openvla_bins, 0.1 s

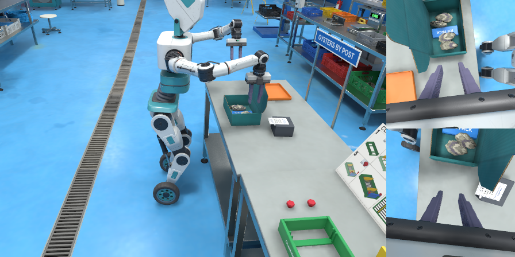R 347 -158 1706, -3 82 57, 99 -4 11, 40. L 290 -437 2036, 2 97 24, -99 5 -11, 40. Base. Camera 972, 2 -85 -52

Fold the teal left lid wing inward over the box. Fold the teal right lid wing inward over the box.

144 123 129 128 130 129 80 138 131 140 129 126 128 80 128 128 128
